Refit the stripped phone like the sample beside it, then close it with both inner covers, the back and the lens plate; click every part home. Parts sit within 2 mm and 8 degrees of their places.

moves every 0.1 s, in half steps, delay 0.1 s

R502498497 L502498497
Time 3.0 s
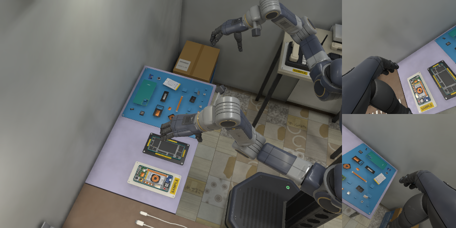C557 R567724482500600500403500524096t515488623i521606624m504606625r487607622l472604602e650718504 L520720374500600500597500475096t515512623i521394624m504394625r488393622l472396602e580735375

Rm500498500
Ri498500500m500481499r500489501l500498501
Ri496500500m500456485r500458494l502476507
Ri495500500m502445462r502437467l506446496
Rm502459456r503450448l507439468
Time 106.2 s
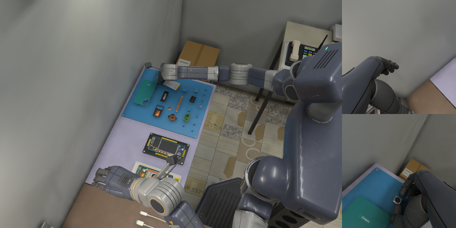C557 R498802500473596504516500599009t518529606i518564608m507544574r490540566l479540559e587749467 L473718330477597512585526454096t515512623i521394624m504394625r488393622l472396602e547715257

R502500501
Rt500504500i500496500
Rt500505500i500495500
hold
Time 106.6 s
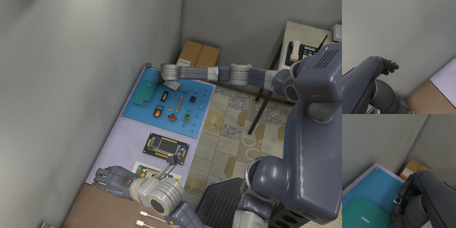C557 R498802500473596504516500599007t518531606i518563608m507544574r490540566l479540559e587749467 L473718330477597512585526454096t515512623i521394624m504394625r488393622l472396602e547715257

Ri501495500
Rt500499499i500499499
Rt500501498i501497498m500500498r500501498l500500498
Rm500500497r500500497
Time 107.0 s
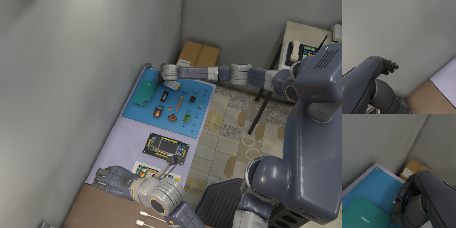C557 R498802500473596504516500599004t518532606i518560608m507544574r490540566l479540559e587749467 L473718330477597512585526454096t515512623i521394624m504394625r488393622l472396602e547715257

R503492500t500504499i500497499m500500497r500500497l500500497
R503484500i500496499m500500497r500500497e497490508
R502478501m500500497r500500497l501501498
R503478500m500500497r500500497l501501498
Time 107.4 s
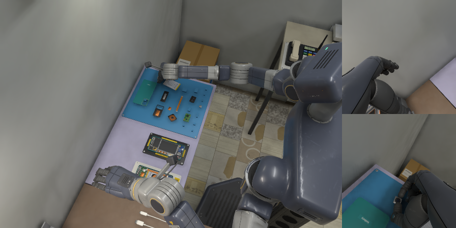C557 R498801500473596504516500599004t518533606i518560608m507544571r490540563l479540556e587748468 L473718330477597512585526454096t515512623i521394624m504394625r488393622l472396602e547715257

R503482500
R503488500i501496498m500500497r500501497l500500498
hold
R502496501
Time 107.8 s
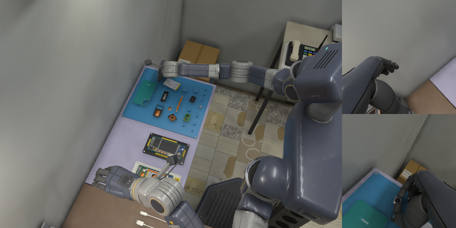C557 R498797500473596504516500599004t518533607i518559608m507544567r490540560l479541554e587747469 L473718330477597512585526454096t515512623i521394624m504394625r488393622l472396602e547715257

R502498501t501504498m500501498r500501499l500501499
hold
hold
hold
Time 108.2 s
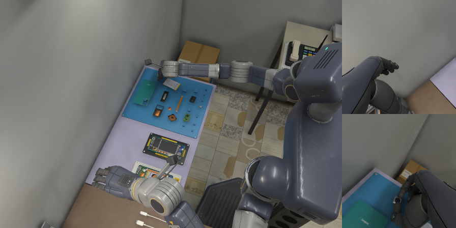C557 R498797500473596504516500599004t518533607i518559608m507545564r490542558l478541553e587747469 L473718330477597512585526454096t515512623i521394624m504394625r488393622l472396602e547715257

R501488478500492500500
R499480454500482500500
R500486430500470500500
R499496407500460500500e524518501
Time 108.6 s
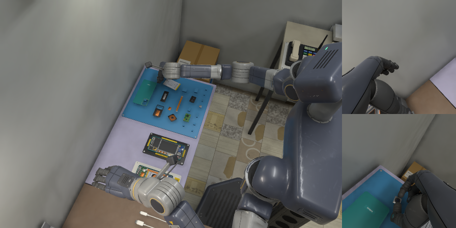C557 R497794494472596502506500600004t518533607i518559608m507545564r490542558l478542553e588748469 L473718330477597512585526454096t515512623i521394624m504394625r488393622l472396602e547715257

R496498392500454500500e521516498
R494500384500450500500e515518494
R492500380500448500500e509516492
R494498381498448499500e503510492
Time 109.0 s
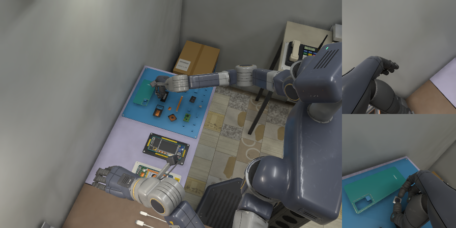C557 R496794472473596494475499597004t518533607i518559608m507545564r490542558l478542553e593753468 L473718330477597512585526454096t515512623i521394624m504394625r488393622l472396602e547715257

R494498381497448500500e496506492
R494500381499450502500e489502492
R493500382500450500500e483498490
R491498381498448499500e477496488
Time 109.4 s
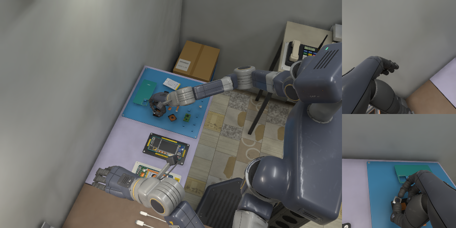C557 R494794441479596483436500577004t518533607i518559608m507545564r490542558l478542553e593754467 L473718330477597512585526454096t515512623i521394624m504394625r488393622l472396602e547715257

R492498380497448500500e471492486
R494498384499450502500e468490483
R495500396500456500500e466490482
R496504415500464500500e469492482
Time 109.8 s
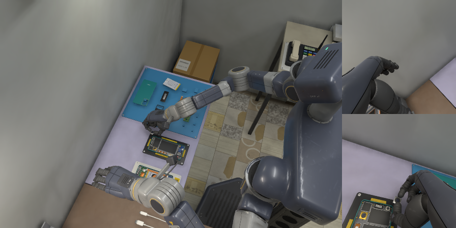C557 R493794417486596476413500550004t518533607i518559608m507545564r490542558l478542553e587753463 L473718330477597512585526454096t515512623i521394624m504394625r488393622l472396602e547715257

R497514440499476502500e482496484
R499524464499484502500
R502524484
R502516497
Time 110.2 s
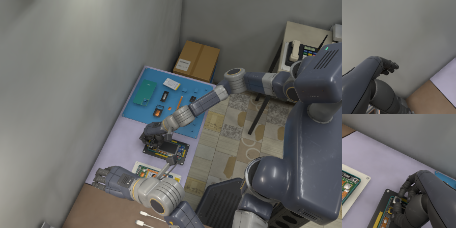C557 R492798402492596474405500530004t518533607i518559608m507545564r490542558l478542553e582752460 L473718330477597512585526454096t515512623i521394624m504394625r488393622l472396602e547715257

hold
R503502502
hold
hold
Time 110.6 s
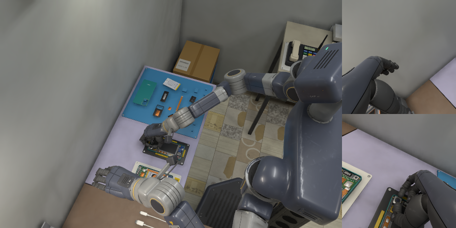C557 R492800402491596474405500530004t518533607i518559608m507545564r490542558l478542553e582753459 L473718330477597512585526454096t515512623i521394624m504394625r488393622l472396602e547715257

R503500500
R503502500
hold
Rt500503498i500497499
Rt500501500i500499500
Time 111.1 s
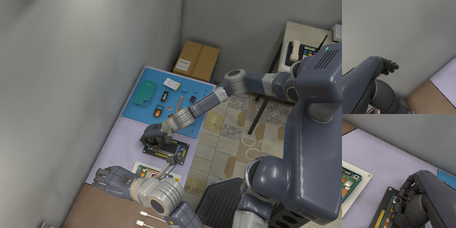C557 R492800402491596474405500530004t518533607i518559608m507545564r490542558l478542553e582753459 L473718330477597512585526454096t515512623i521394624m504394625r488393622l472396602e547715257

Rt500499500i500501500
Rt500497500i500502500
Rt500496500i500504500
Rt500498500i500504500m500499504r500499502l500498502
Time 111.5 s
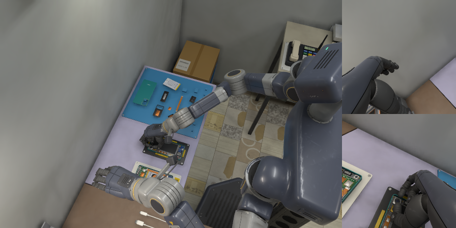C557 R492800402491596474405500530006t518532607i518560608m507545564r490542558l478542553e582753459 L473718330477597512585526454096t515512623i521394624m504394625r488393622l472396602e547715257

Rm500500506r500497503l500498503
Ri499501500m500500506r500499506l500499502
Rt499500500m500500505l500500502
Rm500499504
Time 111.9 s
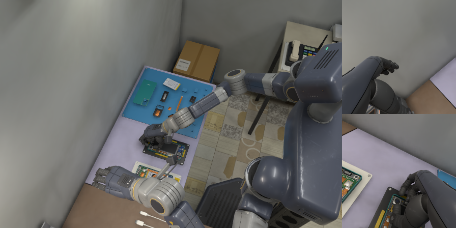C557 R492800402491596474405500530009t518530607i518564608m507545570r490539561l478540555e582753459 L473718330477597512585526454096t515512623i521394624m504394625r488393622l472396602e547715257

Rr500500502l500500502
R502492501r500500502
R503482502500498500500m499500501l500500502
R513472510500490500500
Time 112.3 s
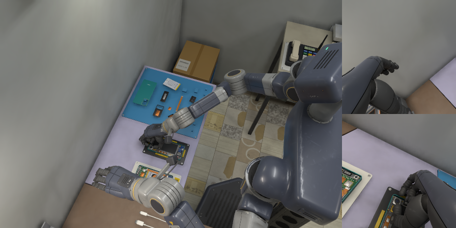C557 R492800402491596474405500530009t517530607i518564608m507543573r490540565l478540557e582753459 L473718330477597512585526454096t515512623i521394624m504394625r488393622l472396602e547715257

R522468521500478500500t500496500i500504500l501499502
R535468536498462499500t499489500i499512499
R549470549498448499500t498488501i499513500e546468566
R555482556500438500500i499509500e551464565
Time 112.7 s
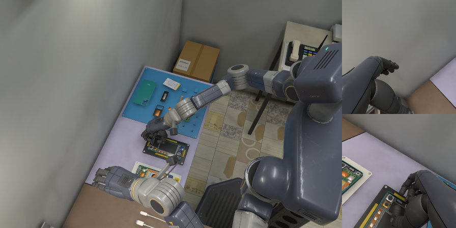C557 R496794407497596473401500514016t517525607i517569608m506544574r490540566l479539559e587750466 L473718330477597512585526454096t515512623i521394624m504394625r488393622l472396602e547715257

R560494560500432500500t499496500i499503500
R562498561498430499500
R562498561498432499500
R563498562498430499500
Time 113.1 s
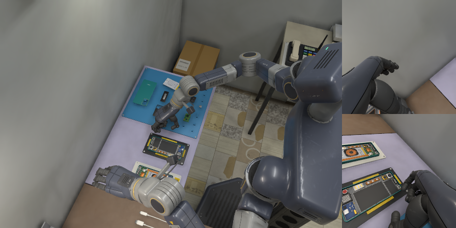C557 R509791420510596475406501465029t516516607i516577608m506544574r490540566l479539559e598744478 L473718330477597512585526454096t515512623i521394624m504394625r488393622l472396602e547715257

R567498564500424500500
R567498564499424502500
R563498559498430499500e490480507
R554502548500440497500e482476507
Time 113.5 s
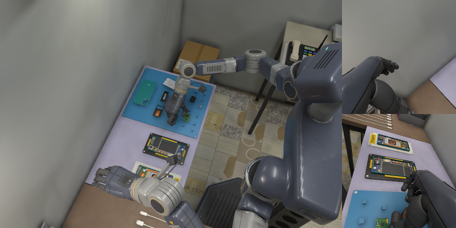C557 R522791432520596482433500426029t516516607i516577608m506544574r490540566l479539559e602743480 L473718330477597512585526454096t515512623i521394624m504394625r488393622l472396602e547715257

R539506534500456497500
R524506521500474497500
R513504510500488500500
hold
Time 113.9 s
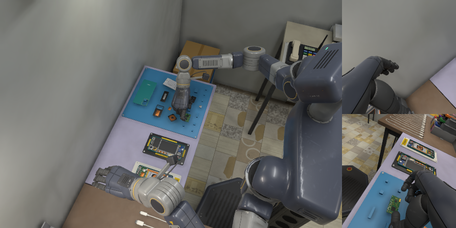C557 R532792442526596491468500405029t516516607i516577608m506544574r490540566l479539559e600739481 L473718330477597512585526454096t515512623i521394624m504394625r488393622l472396602e547715257

hold
R502498501
R501506498
R499522492
R499532492
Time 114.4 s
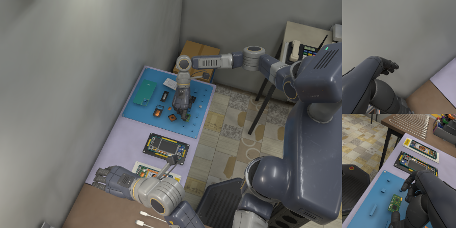C557 R533793442526596491470500405029t516516607i516577608m506544574r490540566l479539559e600740481 L473718330477597512585526454096t515512623i521394624m504394625r488393622l472396602e547715257

R501532496
R501526498
R503516500
R503508500
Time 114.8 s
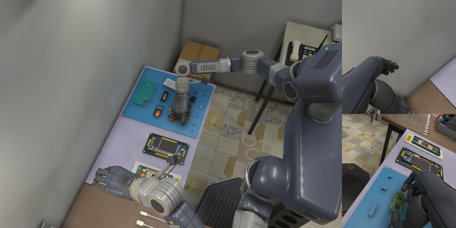C557 R532799441526596491470500405029t516516607i516577608m506544574r490540566l479539559e599743479 L473718330477597512585526454096t515512623i521394624m504394625r488393622l472396602e547715257

hold
hold
Rt501502500i501496500
Rt501505500i501495500
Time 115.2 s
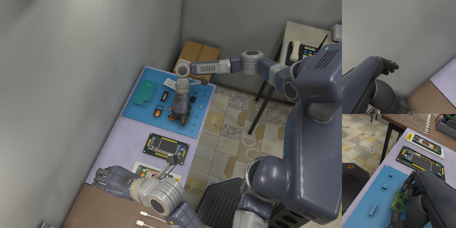C557 R532801441526596491470500405029t516516607i516577608m506544574r490540566l479539559e599743479 L473718330477597512585526454096t515512623i521394624m504394625r488393622l472396602e547715257

Ri501495500
Rt500504500i500495500
Rt500500499i500498499
Rt500503499i500496499m501500497r500500498l500501498
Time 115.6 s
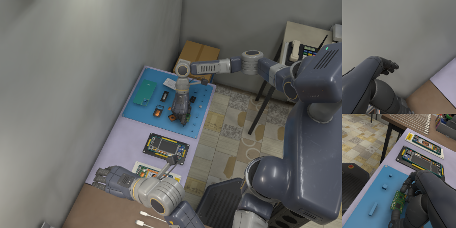C557 R532801441526596491469500405023t516519607i517572608m506544574r490540566l479539559e599743479 L473718330477597512585526454096t515512623i521394624m504394625r488393622l472396602e547715257

Rr500500497l501500497
R502494501t500503499i500497499m500500497
R502488501t500503499m500500497r500500497l500500498
R503480500t500502499m500500497l500501498
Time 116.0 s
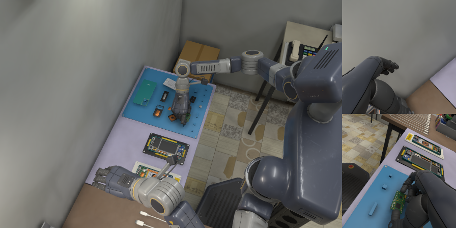C557 R532800441526596491470500405023t516519607i516573608m506544571r491540563l479539557e599743479 L473718330477597512585526454096t515512623i521394624m504394625r488393622l472396602e547715257

R503476500m500500497e497484508
R503480500r499501499
R503486500
hold
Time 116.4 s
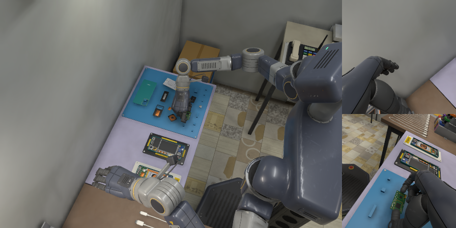C557 R532796441526596491470500405023t517520607i516573608m506544567r490540561l479540555e599741480 L473718330477597512585526454096t515512623i521394624m504394625r488393622l472396602e547715257

R502498501
hold
hold
R496492495500514500500
R490488490500532500500
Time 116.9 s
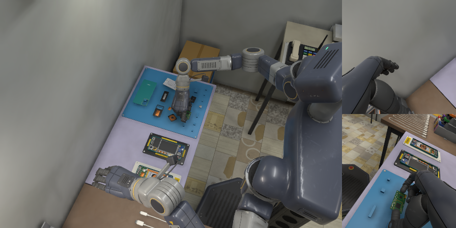C557 R532795441526596491469500405023t517520607i516573608m506544567r490541561l479540555e599741480 L473718330477597512585526454096t515512623i521394624m504394625r488393622l472396602e547715257

R485492484500552500500
R478498479500570500500e548520506
R473500475502580501500
R473500473502586501500
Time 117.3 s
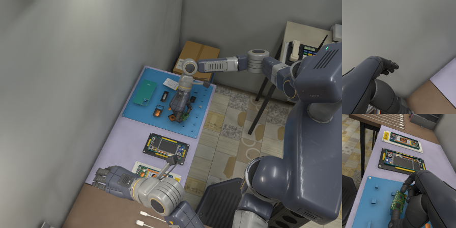C557 R528794437522596482436500423023t517520607i516573608m506544567r490541561l479540555e607744481 L473718330477597512585526454096t515512623i521394624m504394625r488393622l472396602e547715257

R474498471500584500500e538532486
R476498472500580500500t499503499r500501499l500500499e523542475
R476500472500578500500i501495498m500500499r500501498e509544467
R475500474499578502500m500501498l500501498
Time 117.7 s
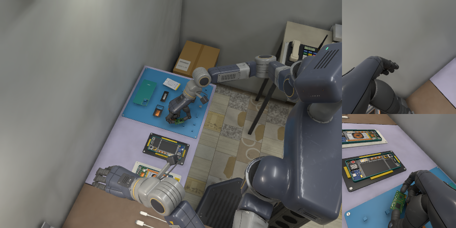C557 R521794431507596474403501475023t517520607i516573608m506544567r490541561l479540555e616751479 L473718330477597512585526454096t515512623i521394624m504394625r488393622l472396602e547715257

R473498473500580500500r500501498
R473498470500584500500r500501498
R471500469502588501500m500500499e438546426
R471502469503592500500e414526428
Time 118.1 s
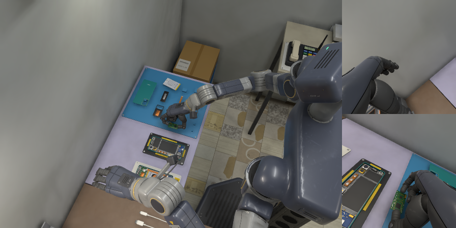C557 R514794424491596473406501535024t516520607i517573608m506545566r490542558l478541553e611762466 L473718330477597512585526454096t515512623i521394624m504394625r488393622l472396602e547715257

R471502469501592498500e396506428
R469502467501590498500e387490424
R469500467503590500500e386476415
R469498465502590501500e393464406
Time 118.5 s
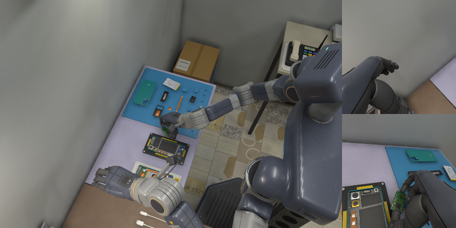C557 R506794418477596486450501587024t516520607i517573608m506544565r490542558l478541553e591765451 L473718330477597512585526454096t515512623i521394624m504394625r488393622l472396602e547715257

R471498466502584501500e408456402
R477500468500572500500e426456408
R483508475500556500500e449462425
R489520484500538500500
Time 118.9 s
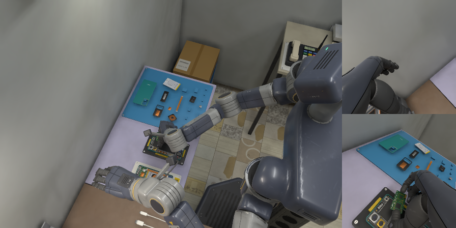C557 R499794411473596503511500599024t516520607i517573608m506544565r490542558l478541553e570756430 L473718330477597512585526454096t515512623i521394624m504394625r488393622l472396602e547715257

R495524494499522502500
R500520500
R502512501t500502499i501497499
R503506500500500500500m500500501r500500501l500500501
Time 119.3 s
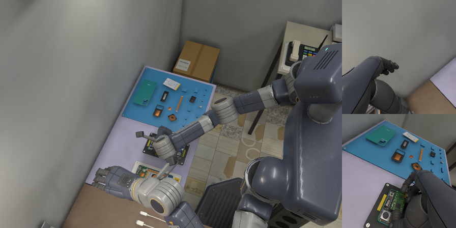C557 R497799409474596509531500595024t516520607i517573608m506544565r490542558l478541553e566753422 L473718330477597512585526454096t515512623i521394624m504394625r488393622l472396602e547715257

Ri500497499m500500502r500499502l501499501
Rl501499502
R503498502m500499502
hold
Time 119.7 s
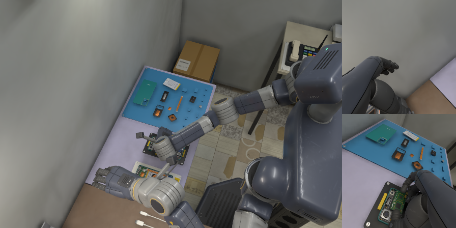C557 R497800409474596509531500595024t516520607i517573608m506544566r490541559l479540554e567753421 L473718330477597512585526454096t515512623i521394624m504394625r488393622l472396602e547715257

hold
R503502500
hold
hold
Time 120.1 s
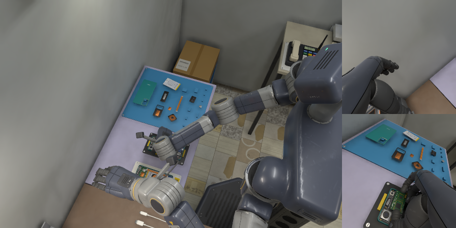C557 R498800409474596509531500595023t516520607i516573608m506543568r490541560l479540554e567753421 L473718330477597512585526454096t515512623i521394624m504394625r488393622l472396602e547715257

R502500501t500501500i500498500
Rt499500500i500499500
Rt500498500i500501500
Rt500497500i500503500
